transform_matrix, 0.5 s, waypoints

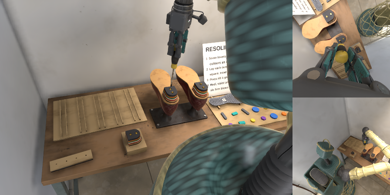R 608 -210 414, 0 1 -100, -61 79 0, 30. Base. Camera 2 204 822, 66 -32 -67, -41 -91 3
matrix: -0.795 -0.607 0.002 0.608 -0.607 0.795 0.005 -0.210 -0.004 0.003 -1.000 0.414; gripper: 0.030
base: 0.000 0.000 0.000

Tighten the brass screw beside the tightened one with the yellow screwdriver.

matrix: 0.116 -0.993 -0.004 0.597 -0.993 -0.116 0.008 -0.209 -0.008 0.003 -1.000 0.414; gripper: 0.000
